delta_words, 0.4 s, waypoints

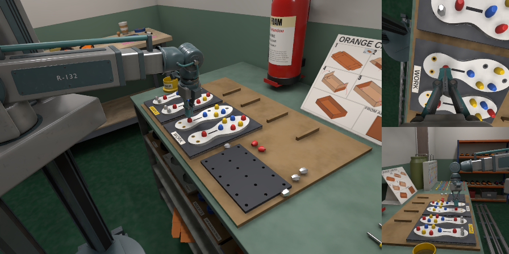R -64 447 798, -14 98 16, 76 0 66, 0. Base. Camera 525, -7 54 84, 99 12 0

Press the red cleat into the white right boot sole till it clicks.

R left 2 down 8 away 2 tipnear 9 tipright 8 open 1 B500500500
